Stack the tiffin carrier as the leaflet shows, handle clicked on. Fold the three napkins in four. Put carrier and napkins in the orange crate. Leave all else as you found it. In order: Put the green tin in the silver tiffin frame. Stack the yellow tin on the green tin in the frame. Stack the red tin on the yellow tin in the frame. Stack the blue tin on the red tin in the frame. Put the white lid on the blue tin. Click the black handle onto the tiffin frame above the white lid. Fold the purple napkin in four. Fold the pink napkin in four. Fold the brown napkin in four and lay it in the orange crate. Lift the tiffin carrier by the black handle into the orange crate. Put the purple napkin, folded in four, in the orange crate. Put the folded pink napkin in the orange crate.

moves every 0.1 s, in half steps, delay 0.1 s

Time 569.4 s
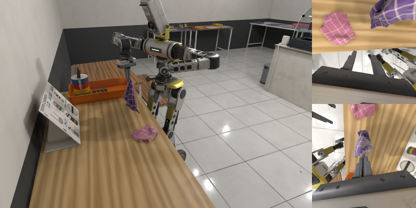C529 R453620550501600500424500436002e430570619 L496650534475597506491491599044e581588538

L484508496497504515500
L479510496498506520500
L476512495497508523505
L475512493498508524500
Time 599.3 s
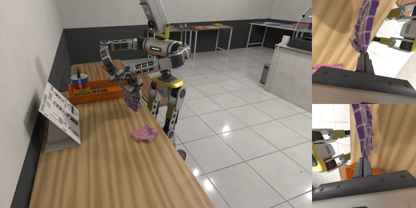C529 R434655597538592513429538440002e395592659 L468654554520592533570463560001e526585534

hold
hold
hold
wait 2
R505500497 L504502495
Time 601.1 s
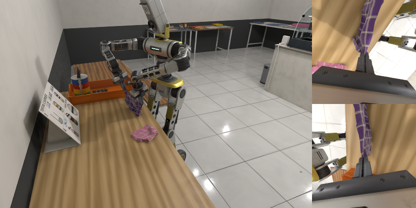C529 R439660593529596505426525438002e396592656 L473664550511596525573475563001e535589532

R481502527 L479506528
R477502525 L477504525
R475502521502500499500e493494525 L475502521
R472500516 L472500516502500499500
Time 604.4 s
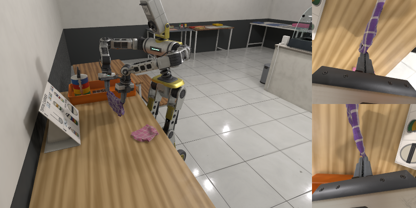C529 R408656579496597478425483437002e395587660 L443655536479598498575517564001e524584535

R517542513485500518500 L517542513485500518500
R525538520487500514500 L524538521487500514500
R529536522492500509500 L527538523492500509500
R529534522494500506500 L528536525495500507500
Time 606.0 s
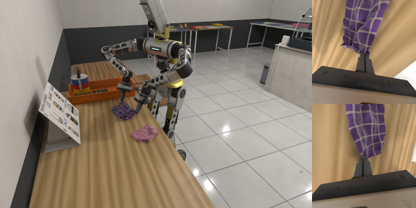C529 R429685596477589461431457442002e395606664 L463684553459589481568543559001e539599531

R516514512 L514514513
R509508508 L509510508
hold
hold
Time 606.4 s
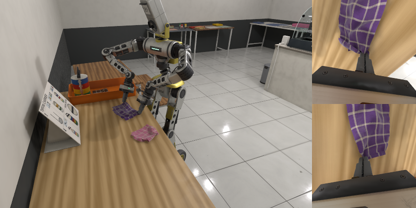C529 R433689600477589461431457442002e396609663 L467688557459589481568544558001e540602532

hold
L496498498500500500510
L494496497500500500521
L491496496
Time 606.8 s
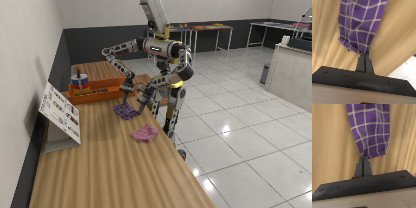C529 R433689600477589461431457442002e396609664 L467688557459589481568544558006e540602532

L491494496
L498486501
L506476506498500501500
L507464508494500506500
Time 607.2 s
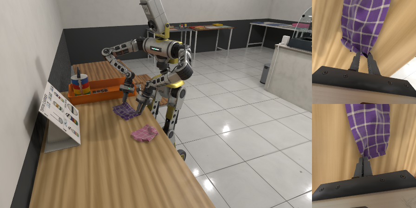C529 R433689600477589461431457442002e396609664 L466686556459589481568544558022e540601532

L505458504493500511500
L503470501493500508500
hold
hold
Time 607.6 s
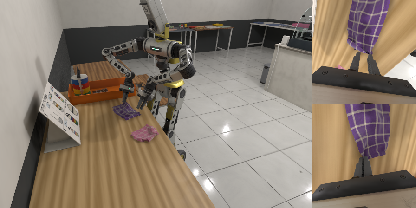C529 R433688600477589461431457442002e396609664 L467679557455586477566550556022e543599531

hold
L497500499502500496500
L495500499503498494503
L489498497505498488500
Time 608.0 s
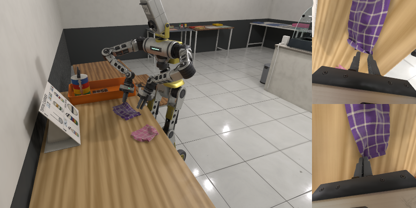C529 R433689600477589461431457442002e396609664 L467679557455587477566549556022e543599531

L487498498504498484504
L485496497507498480500e456472504
L483496498509496476503
L479494496509496476500
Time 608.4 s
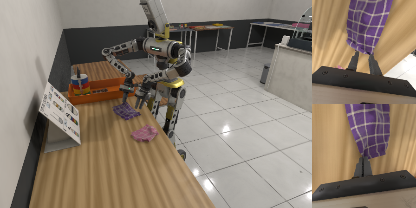C529 R433688600477589461431457442002e396609663 L464679557466592480570539559029e536595532

L477494497509496476504
L475498496507498475500
L470504496506498474504
L465508495506500474500
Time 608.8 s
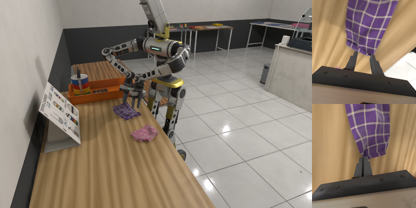C529 R433689600477589461431457442002e396609663 L459678556483597485574522563036e526591534

L463510496504500475500
L466510497501500478500
L471508498501500481504
L477506497501500486500
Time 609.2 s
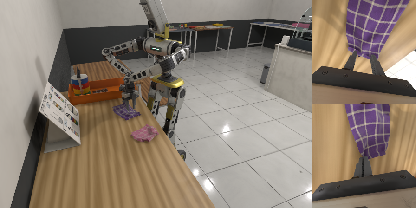C529 R433689600477589461431457442002e396609663 L453679555500599488577508564040e512594540

L485506497501500490500
hold
L497500499
hold
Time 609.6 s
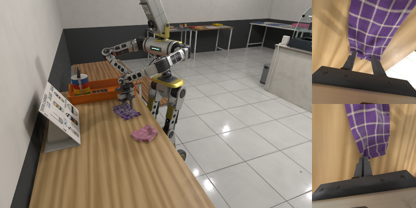C529 R433689600477589461431457442002e396609663 L448681554510599489577499564044e506596543

hold
hold
L500514504492500493500
L502528508482500485500
L502536508477500481500
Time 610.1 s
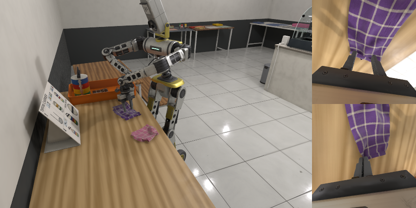C529 R433688600477589461431457442002e396609663 L448682555512598485577500564044e505596544

L502536503478500483500e452520544
L502532499485500486500
L504526495491500492500
L508516491
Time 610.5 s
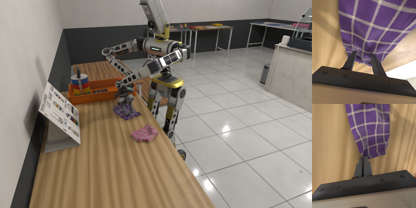C529 R433689600477589461431457442002e396609664 L449690555524593473577499564044e496601553

L513508486
L517502481
L517500478
L517500478503500501500
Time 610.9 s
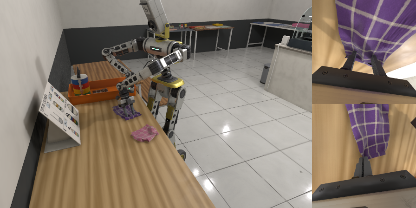C529 R433689600477589461431457442002e396609664 L452691552524593472577499564044e497602552

L519500477505500504500
L517500478509500508500
L517500478514500513500
L516502479517500513500
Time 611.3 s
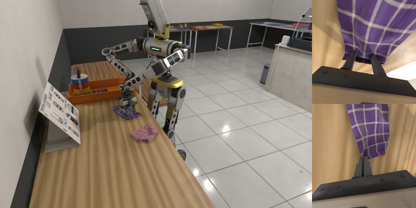C529 R433689600477589461431457442002e396609664 L456691548520595476577499564044e502601547

L515504482518500515500
L514506485518500515500e548496472
L512504489518500515500e540498477
L507504492513500511500
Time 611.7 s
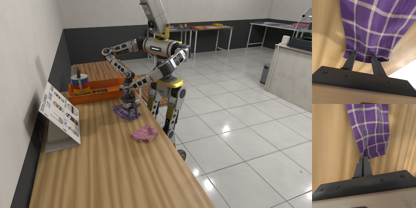C529 R433688600477589461431457442002e396609664 L458692544511599487577500564044e513600540

L502502496508500507500
L502500499505500504500
L502498499
L500488500504500502500
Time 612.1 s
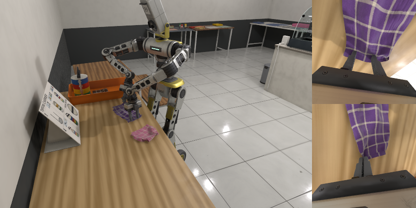C529 R433689600477589461431457442002e396609664 L459692543505600495577500564044e518600537

L499474503506500506500
L503456512510500510500
L505448520514500513500
L505464516511500507500
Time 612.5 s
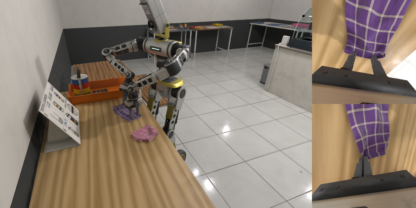C529 R433689600477589461431457442002e396609664 L460685545499600500577501564044e522598535

hold
L498500501
hold
L501500502
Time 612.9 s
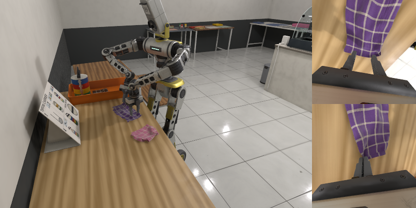C529 R433689600477589461431457442002e396609664 L460682546497600504577500563044e526596534

L503500505497500502500
L504500507494500506500
L508498509491500508500
L512498514487498510497
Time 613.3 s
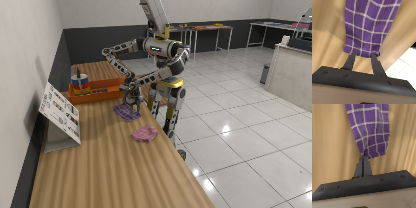C529 R433689600477589461431457442002e396609664 L460682547495600502577503563044e527595534

L514496517484498512500
L516496520483500514500e516486495
L517496522481500515500e516490495
L519498524481500515497e508494498
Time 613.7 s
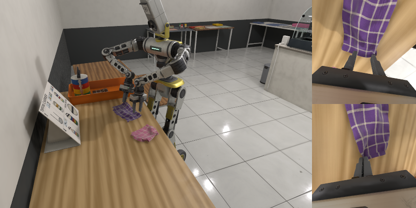C529 R433688600477589461431457442002e396609664 L463682551487599491576516563041e530593533

Re499504503 L516502523482500517500e510506497
L514504520483500519500e511514498
L514506517483500519500e509520499
L513508518483500519496e511526498
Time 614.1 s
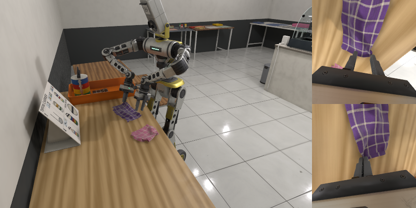C529 R433688600477589461431457442002e396609664 L467682556473593476572536559038e532594532

L510506517487500517500
L508506514489500513500
L506506510490500510500
L504502507493500508500
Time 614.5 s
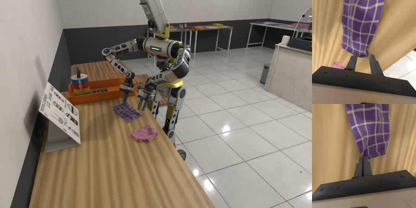C529 R433689600477589461431457442002e396609664 L469683559462587467567550555034e534599532

L502500503
hold
hold
L499504498506494494500
